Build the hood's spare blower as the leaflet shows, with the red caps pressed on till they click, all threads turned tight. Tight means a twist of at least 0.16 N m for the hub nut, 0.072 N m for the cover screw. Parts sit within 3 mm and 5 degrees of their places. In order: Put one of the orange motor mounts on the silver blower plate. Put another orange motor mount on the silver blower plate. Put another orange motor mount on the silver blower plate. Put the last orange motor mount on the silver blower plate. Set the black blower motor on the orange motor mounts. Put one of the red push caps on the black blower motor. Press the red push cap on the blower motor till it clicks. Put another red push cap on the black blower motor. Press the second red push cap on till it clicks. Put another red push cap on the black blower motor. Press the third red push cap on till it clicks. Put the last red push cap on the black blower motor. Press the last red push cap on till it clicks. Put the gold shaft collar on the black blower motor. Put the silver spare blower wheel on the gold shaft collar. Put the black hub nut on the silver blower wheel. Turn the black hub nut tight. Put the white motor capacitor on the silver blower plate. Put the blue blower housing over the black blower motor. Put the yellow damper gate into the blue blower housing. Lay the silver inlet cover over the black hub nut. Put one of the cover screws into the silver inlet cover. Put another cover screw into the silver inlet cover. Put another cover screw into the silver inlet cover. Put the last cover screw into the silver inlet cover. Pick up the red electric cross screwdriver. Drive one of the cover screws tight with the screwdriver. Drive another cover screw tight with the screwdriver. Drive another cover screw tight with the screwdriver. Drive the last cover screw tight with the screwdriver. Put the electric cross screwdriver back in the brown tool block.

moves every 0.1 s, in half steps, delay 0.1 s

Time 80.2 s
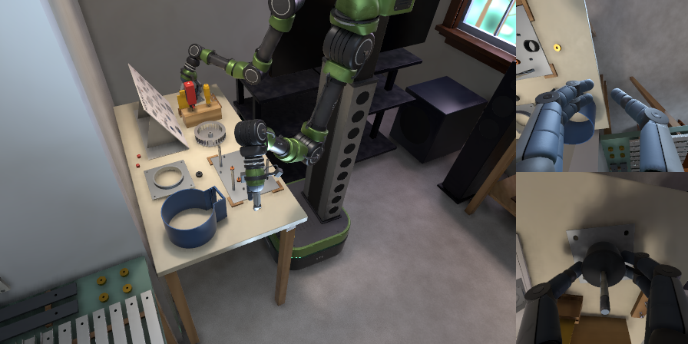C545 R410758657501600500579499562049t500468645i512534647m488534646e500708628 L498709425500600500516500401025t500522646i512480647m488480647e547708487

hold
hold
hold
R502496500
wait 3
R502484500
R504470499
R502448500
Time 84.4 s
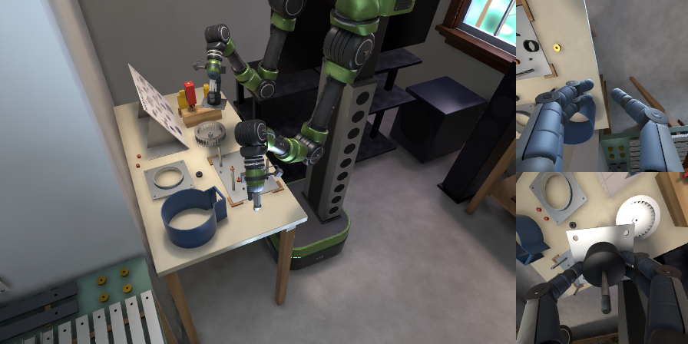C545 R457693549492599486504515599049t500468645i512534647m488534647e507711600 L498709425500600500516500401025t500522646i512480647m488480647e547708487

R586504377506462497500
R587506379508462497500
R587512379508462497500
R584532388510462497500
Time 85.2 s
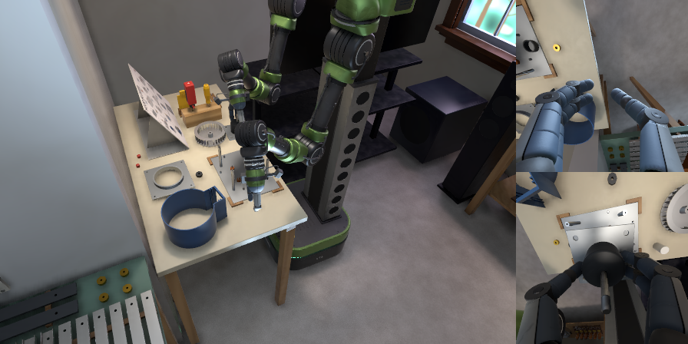C545 R483703514499600495466504594049t500468645i512534647m488534647e512708585 L498709424500600500516500401025t500522646i512480647m488480647e547708487

R518644496508490499500
R507648507
R503648508502498500500
R503640508
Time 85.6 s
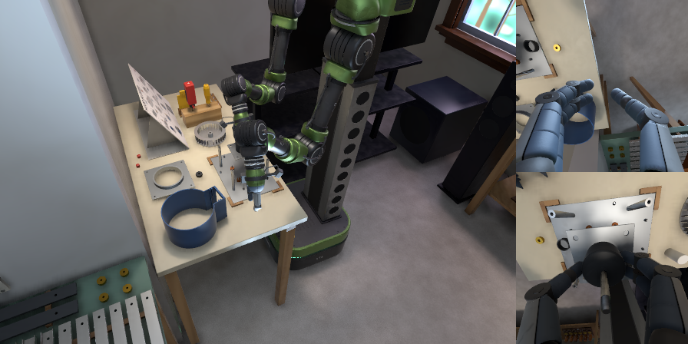C545 R486726512500600500460500592049t500468645i512534647m488534647e518711592 L498709425500600500516500401025t500522646i512480647m488480647e547708487

R503626506
R501598504500500500500
R501568504
R501538504
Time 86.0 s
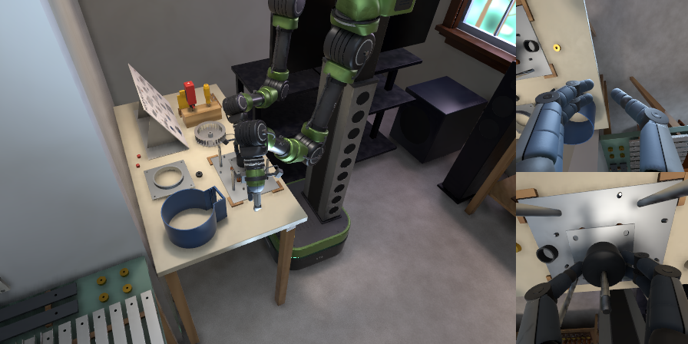C545 R486745512500600500460500592049t500468645i512534647m488534647e523713599 L498709425500600500516500401025t500522646i512480647m488480647e547708487

hold
hold
hold
hold
hold
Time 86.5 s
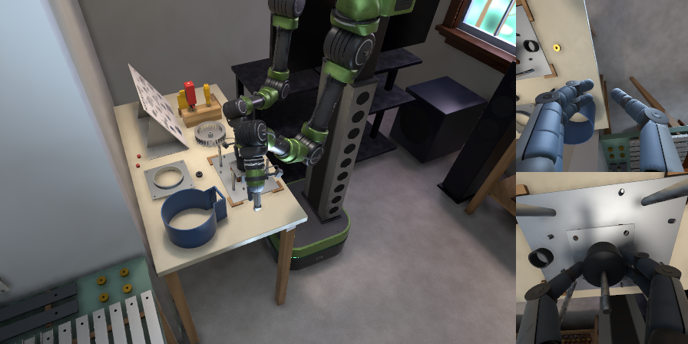C545 R486749512500600500460500592049t500468645i512534647m488534647e523713600 L498709425500600500516500401025t500522646i512480647m488480647e547708487

hold
R500498502
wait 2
R500502500502498500500
R500504498504498499500
hold
R500500500
R500502502
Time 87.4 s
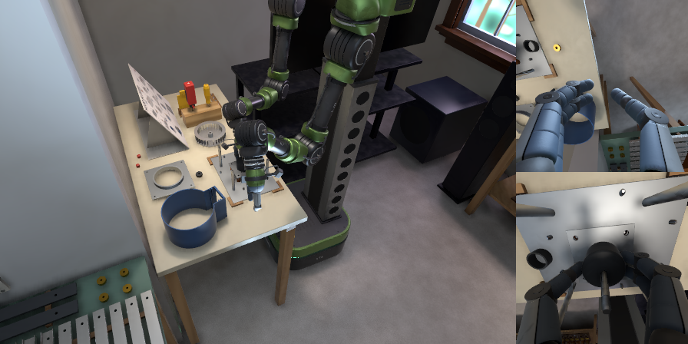C545 R485750512500600502459499591049t500468645i512534647m488534647e523713599 L498709425500600500516500401025t500522646i512480647m488480647e547708487

R501506504
R501510504
R500512502
R502516502
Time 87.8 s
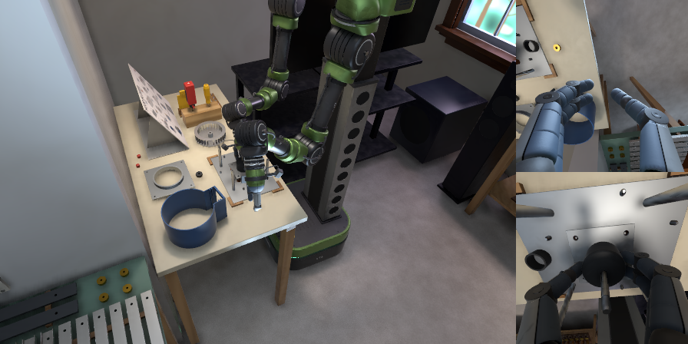C545 R485751512501600502459498591049t500468645i512534647m488534647e523713599 L498709425500600500516500401025t500522646i512480647m488480647e547708487

R502518502
R502514502
hold
hold
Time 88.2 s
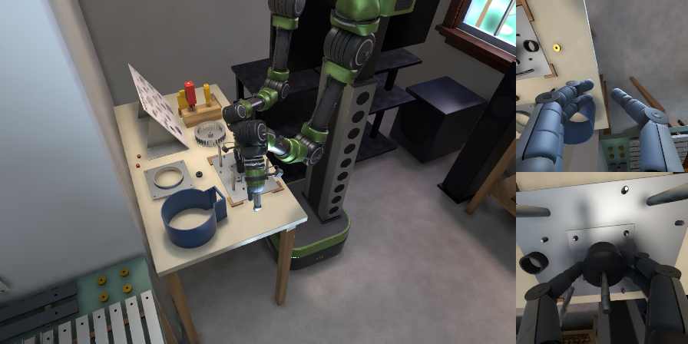C545 R485753512501600502459498591049t500468645i512534647m488534647e523713599 L498709424500600500516500401025t500522646i512480647m488480647e547708487

R500498502
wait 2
R500500502t500517496i500484497m500484497
Rt500501500i500499500m500499500
Rt500499500i500501500m500501500
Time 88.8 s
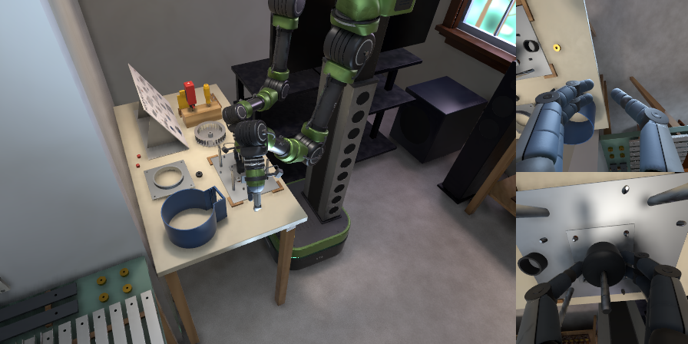C545 R485754512501600502459498591049t500468645i512534647m488534647e523713599 L498709425500600500516500401025t500522646i512480647m488480647e547708487

Rt500498500i500503500m500502500
Rt500497500i500503500m500503500
Rt500492500i500507500m500507500
Rt500492500i500506500
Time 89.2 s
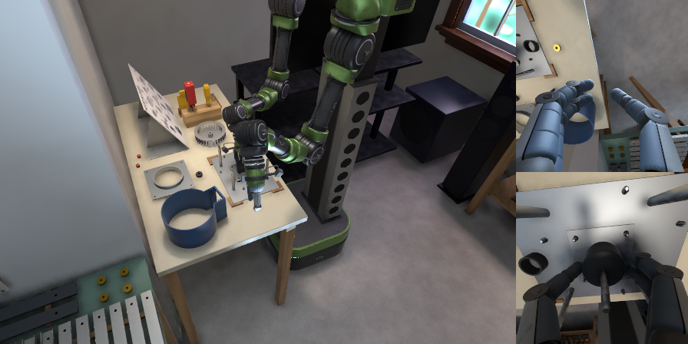C545 R485754512500600502459498591055t500464645i512537647m488537647e523713599 L498709425500600500516500401025t500522646i512480647m488480647e547708487

Ri500504500m500504500
Rm500501500
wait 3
R502492502t500509501i500492500m500492500
R502478502t500512501i500488500m500488500
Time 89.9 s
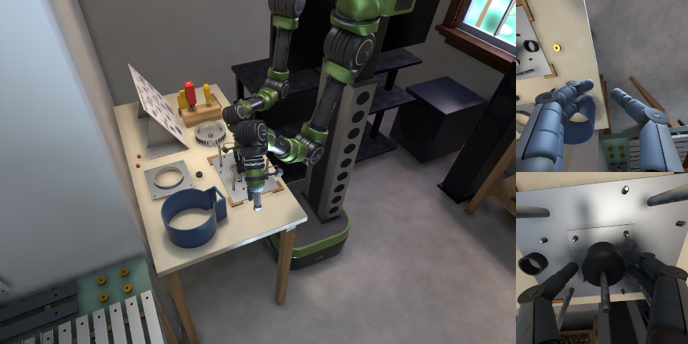C545 R485754512500600502459498591068t500457645i512542647m488542647e523713599 L498709425500600500516500401025t500522646i512480647m488480647e547708487

R502462502t500512500i500488499m500488499
R500450502t500512500i500492500m500492500
R500436502t500508498i500495499m500495499
R500426502t500516495i500488497m500488497
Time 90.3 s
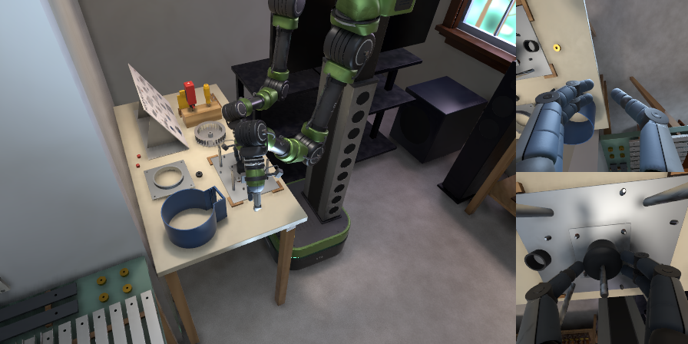C545 R485749512500600502459498591049t500467646i512533647m488533647e523713599 L498709425500600500516500401025t500522646i512480647m488480647e547708487

R498422500t500516495i500486497m500486497
R489422495500502500500t500513496i500487497m500487497
R468444484500508500500t500498503i500499502m500499502
R446472471500514500500t500496503i500501502m500501502
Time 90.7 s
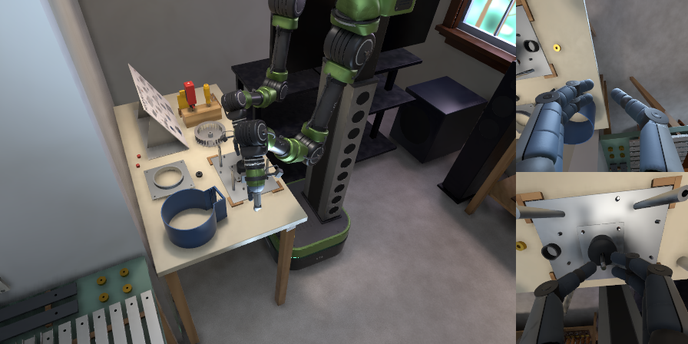C545 R485737512500600502459499591016t500486641i512519644m488519644e521712595 L498709425500600500516500401025t500522646i512480647m488480647e547708487

R417500455500520500500t500509497i500492498m500492498
R397518443500526500500t500501500i500498500m500498500
R386528437498528500500t500494502i500502501m500502501
R382530433498530502500
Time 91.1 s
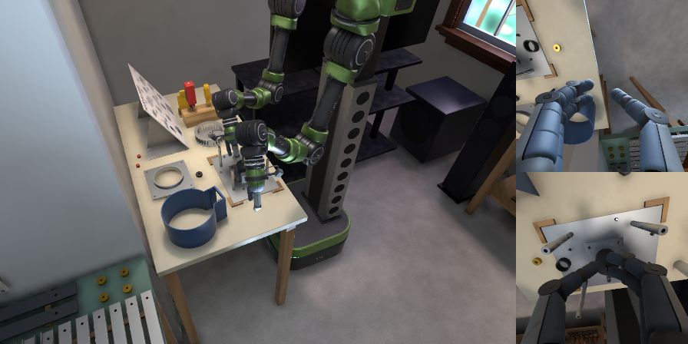C545 R474735506501600502468498595010t500488642i512515644m488515644e514710588 L498709425500600500516500401025t500522646i512480647m488480647e547708487

R380532433498530502500
R380530433498532502500t500498501
R380532433498532502500
R380530433496530503500
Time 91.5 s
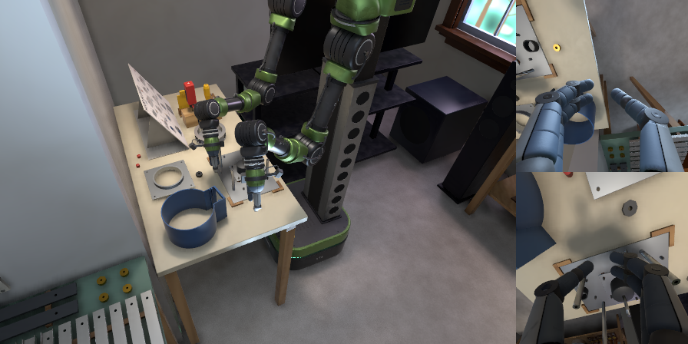C545 R455739495501600502484498599023t500479645i512519646m488520646e504704577 L498709425500600500516500401025t500522646i512480647m488480647e547708487

R380532433496530503500
R382532435497530504500
R395540443499526504500
R417546455498522502500
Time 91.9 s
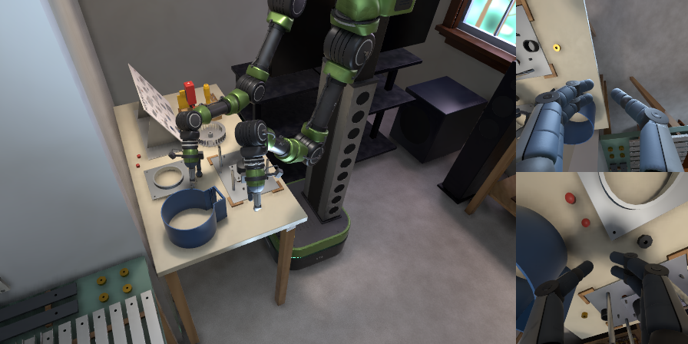C545 R436744484501600501500499600024t500479645i512519646m488520646e492694567 L498709425500600500516500401025t500522646i512480647m488480647e547708487

R446548471498514502500
R472544486
R490530497
hold
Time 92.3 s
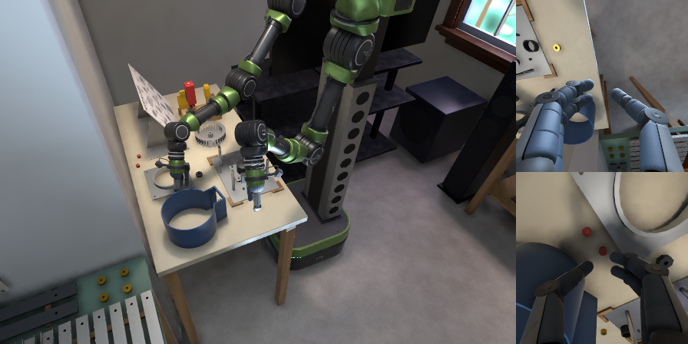C545 R425751477501600501510499600024t500479645i512519646m488520646e484683559 L498709424500600500516500401025t500522646i512480647m488480647e547708487

R500506502
hold
hold
hold
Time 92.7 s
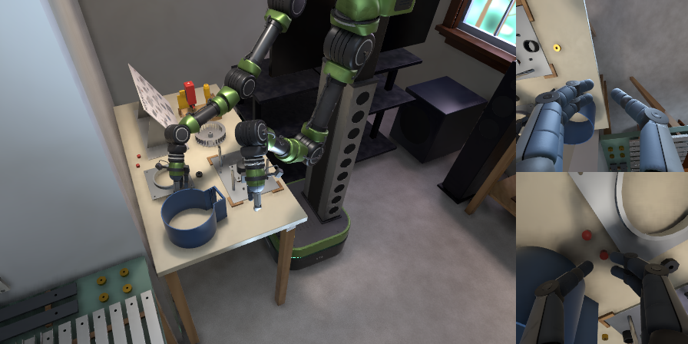C545 R425753477500600500510500599024t500479645i512519646m488520646e484683559 L499709425500600500516500401025t500522646i512480647m488480647e547708487

R502512502
R502524502
R503540504
R503548504
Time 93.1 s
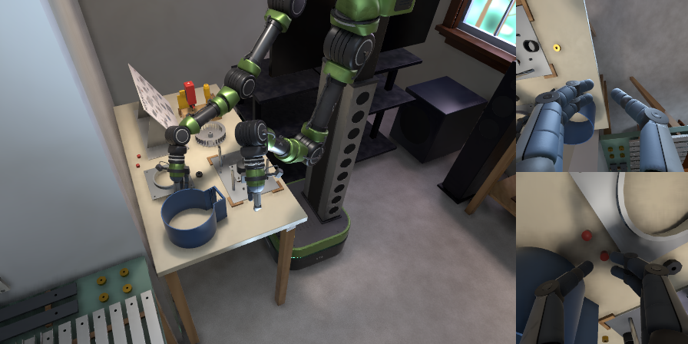C545 R425755477500600500510500599024t500479645i512519646m488520646e483682558 L498709425500600500516500401025t500522646i512480647m488480647e547708487

R503548504
R502540502
R500526502
hold
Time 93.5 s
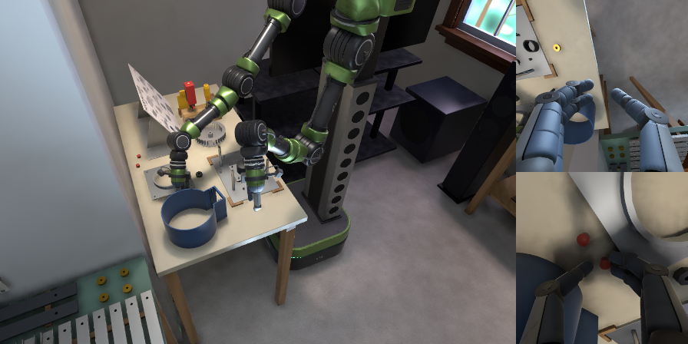C545 R425762477500600500510500599023t500479645i512518646m488520646e482679556 L498709425500600500516500401025t500522646i512480647m488480647e547708487

Ri500502501
Ri500502501
Ri500503501
R501508506500500500500t500499501
Ri500503501
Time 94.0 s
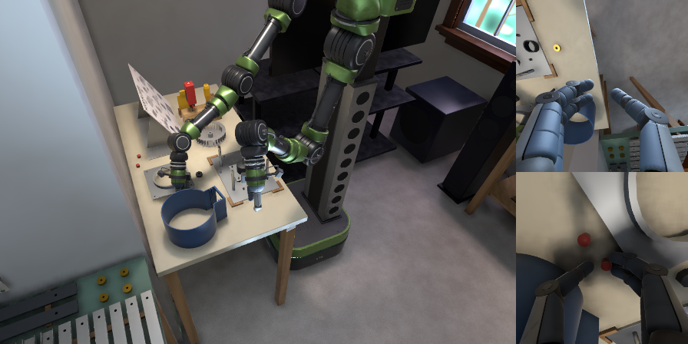C545 R425762477500600500510500599023t500480645i512519646m488520646e481678555 L499709425500600500516500401025t500522646i512480647m488480647e547708487

Rt500498501m500500501
Rt500503501i500498501m500497501
Rt500504500i500496500m500496500
Rt500505500i500495500m500495500
Rt500506500i500494500m500494500
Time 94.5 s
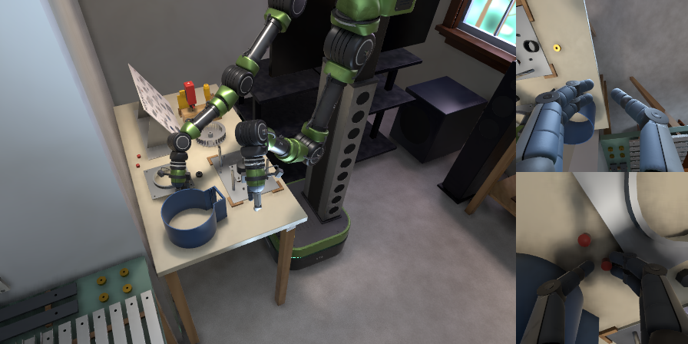C545 R425762477500600499510501599020t500481646i512518647m488518647e481678556 L499709425500600500516500401025t500522646i512480647m488480647e547708487

Ri500495500m500495500
Rt500505500i500495500m500495500
Rt500506500i500495500m500495500
Rt500504500i500495500m500495500
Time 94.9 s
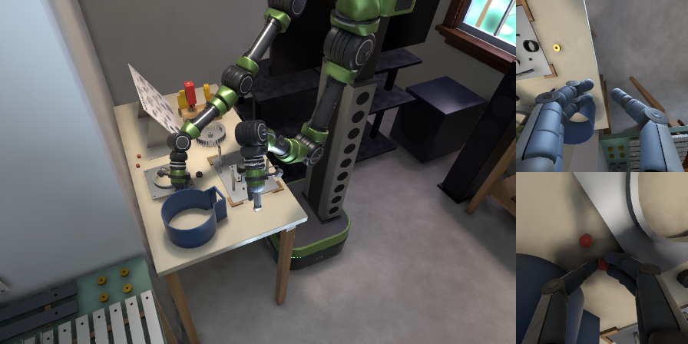C545 R425762476500600499510501599010t500485646i512512647m488513647e481678556 L499709424500600500516500401025t500522646i512480647m488480647e547708487

Rt500503499i500498499m500498499
Rt500506497i500497498m500497498
Rt500509496i500495497m500495497
Rt500510496i500494497m500494497
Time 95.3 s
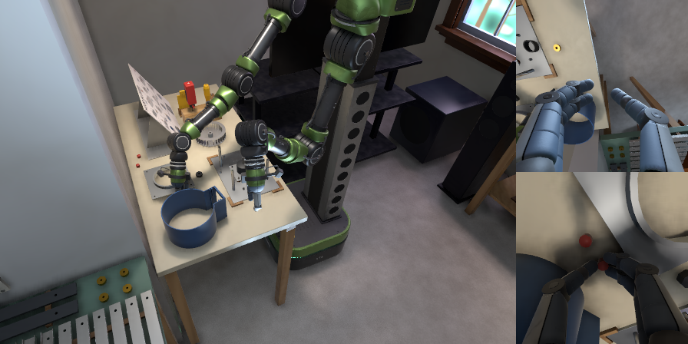C545 R425762477500600499510501599007t500487646i512510647m488511647e481678556 L499709425500600500516500401025t500522646i512480647m488480647e547708487

hold
Rm500494498
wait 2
R505496507
R505484507
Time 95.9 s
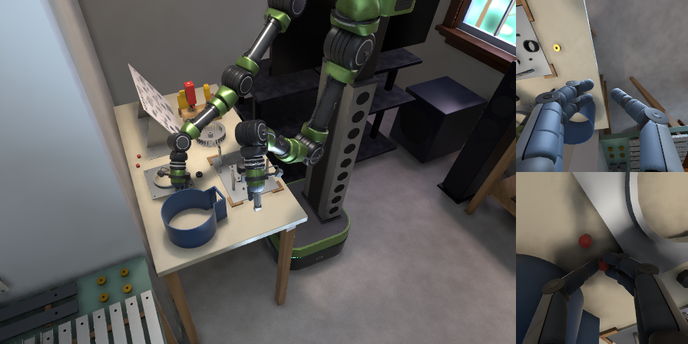C545 R425762477500600499510501599006t500488645i512510646m488510646e481678556 L499709425500600500516500401025t500522646i512480647m488480647e547708487

R509462509
R516442512
R540436527500498500500
R569434545500496500500
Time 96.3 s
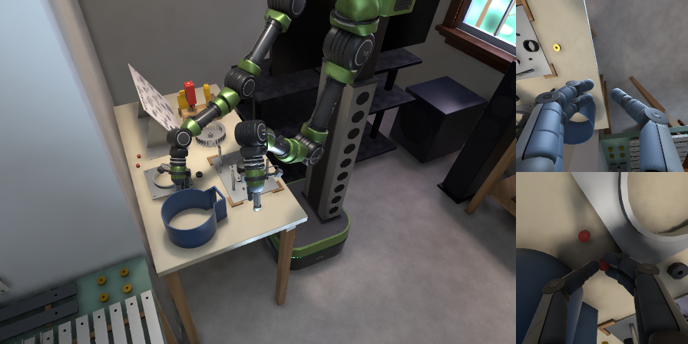C545 R426757478500600500510500599005t500488645i512510646m488511646e484683559 L498709425500600500516500401025t500522646i512480647m488480647e547708487

R591438560500494500500
R604438571500494500500
R611440574500494500500
R613440576502494500500
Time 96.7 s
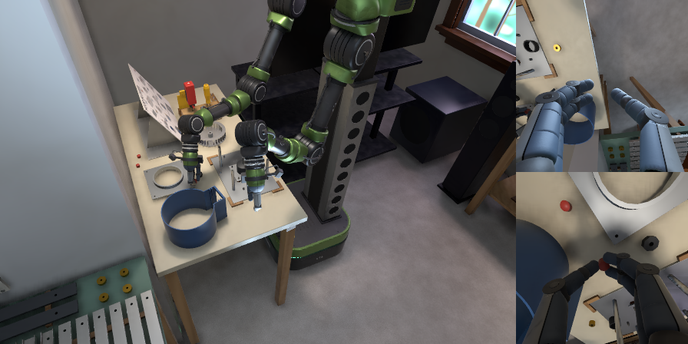C545 R439747486499600499507501600005t500488645i512510646m488511646e495697569 L499709425500600500516500401025t500522646i512480647m488480647e547708487

R613442574502494498500
R613442576502494498500
R610446580502492498500
R607454587502490498500
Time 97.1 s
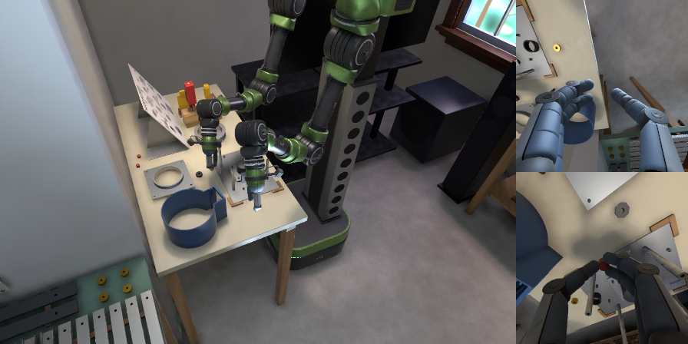C545 R457737498499600499504501600005t500488645i512510646m488511646e507706581 L498709425500600500516500401025t500522646i512480647m488480647e547708487

R591472593502486498500
R571498593502482498500t500507497m500493497
R547536576502484500500
R528572555
